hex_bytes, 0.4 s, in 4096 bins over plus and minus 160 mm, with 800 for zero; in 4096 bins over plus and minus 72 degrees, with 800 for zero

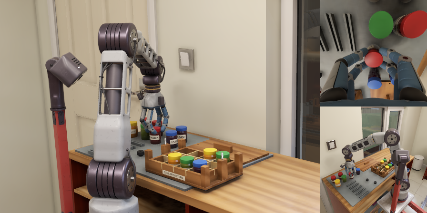R -44 534 1970, 0 100 0, 73 0 69, 24, tips 19 -20 146, 18 20 146, -18 21 146, -18 -20 146. Base. Camera 601, -1 22 98, 100 5 0

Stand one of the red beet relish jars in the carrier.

7B47D161A800800800EE0800800800800800800800800800800800800800800800
